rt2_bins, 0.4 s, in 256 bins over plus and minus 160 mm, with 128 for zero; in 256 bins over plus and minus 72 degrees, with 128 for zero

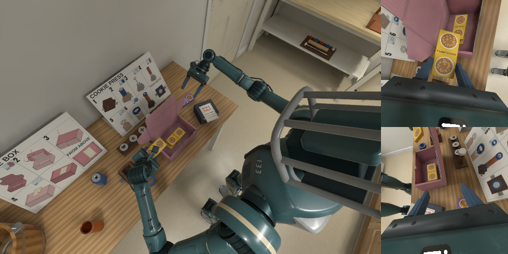R 600 -159 198, -4 74 -67, 100 6 0, 76. L 485 219 176, 41 -48 -78, -89 -5 -44, 54. Base. Camera 191 314 1002, 28 -35 -89, -72 -69 5

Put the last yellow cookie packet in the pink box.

0 128 128 128 128 128 128 78 128 108 116 113 167 122 140 128 128 128
